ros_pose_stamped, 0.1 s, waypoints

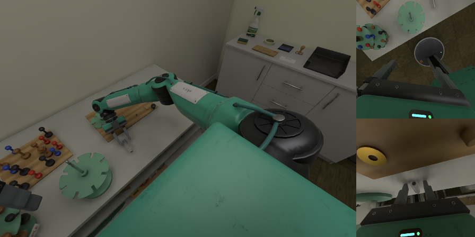R 587 -139 19, -66 7 -75, -11 -99 0, 41. L 336 123 430, 0 0 -100, -61 -79 0, 110. Base. Camera 109 -54 687, 44 -45 -78, -71 -70 0
right_pose: {position: {x: 0.5866, y: -0.1391, z: 0.0188}, orientation: {x: -0.933, y: 0.050, z: 0.355, w: 0.020}}
right_gripper: {position: 0.0411}
left_pose: {position: {x: 0.3361, y: 0.1231, z: 0.4299}, orientation: {x: 0.946, y: -0.323, z: 0.001, w: 0.002}}
left_gripper: {position: 0.1100}
base: {forward: 0.0000, left: 0.0000, turn_left: 0.000}

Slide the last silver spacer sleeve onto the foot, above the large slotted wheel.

right_pose: {position: {x: 0.5844, y: -0.1390, z: 0.0162}, orientation: {x: -0.933, y: 0.050, z: 0.355, w: 0.020}}
left_pose: {position: {x: 0.3363, y: 0.1230, z: 0.4301}, orientation: {x: 0.948, y: -0.318, z: 0.001, w: 0.004}}
base: {forward: 0.0001, left: 0.0003, turn_left: 0.000}
